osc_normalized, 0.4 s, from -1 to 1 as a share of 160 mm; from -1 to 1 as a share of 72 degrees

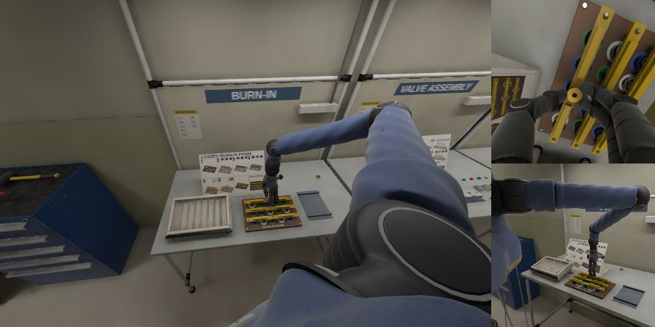R 562 -554 75, -1 0 -100, -98 21 1, 19, tips 0 -22 176, 15 20 178, -15 20 177. Base. Camera 124 -61 888, 62 -45 -64, -59 -81 0

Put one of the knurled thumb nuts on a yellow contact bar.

[0.002, -0.002, -0.027, 0.000, 0.000, 0.000, 0.94, 0.000, 0.000, 0.000, 0.000, 0.000, 0.000, 0.000, 0.000, 0.000, 0.000, 0.000, 0.000]
